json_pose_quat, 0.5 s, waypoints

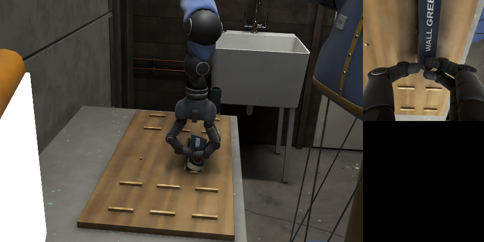R 642 134 62, 0 -1 -100, -97 26 0, 6, tips 0 -17 158, 15 12 157, -15 11 157. Base. Camera 865 1174 606, -16 -91 -38, -99 16 4
{"arm": {"position": [0.642, 0.134, 0.062], "rotation": [0.002, 0.610, -0.792, 0.003], "gripper": 0.006, "thumb": [0.000, -0.017, 0.158], "index": [0.015, 0.012, 0.157], "middle": [-0.015, 0.011, 0.157]}, "base": [0.000, 0.000, 0.000]}

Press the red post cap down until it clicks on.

{"arm": {"rotation": [0.002, 0.611, -0.792, 0.001], "gripper": 0.035, "thumb": [0.000, -0.025, 0.158], "index": [0.015, 0.030, 0.161], "middle": [-0.015, 0.032, 0.161]}}
